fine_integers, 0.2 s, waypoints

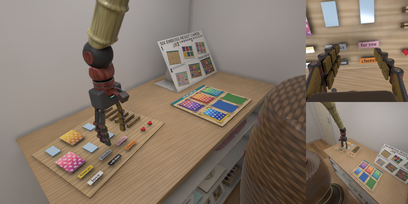R 592 159 77, 0 -1 -100, 12 -99 1, 71. Base. Camera 118 435 489, 61 -62 -49, -73 -68 -5
59203,15852,7697,31295,1876,13,7056,0,0,0

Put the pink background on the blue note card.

61109,20849,7697,31378,2127,41,7057,0,-1,2
